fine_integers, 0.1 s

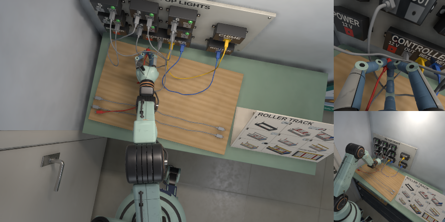R 665 141 976, 92 15 -35, 7 -97 -22, 4, tips 0 -14 145, 2 2 140, -10 9 146. Base. Camera 347 27 2015, 8 -1 -100, 17 -98 2
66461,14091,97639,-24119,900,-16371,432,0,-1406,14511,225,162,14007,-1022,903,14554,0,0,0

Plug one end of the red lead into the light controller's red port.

68661,14281,97850,-23558,237,-15907,0,0,105,13661,-577,-279,13475,814,-458,13276,6,-1,0
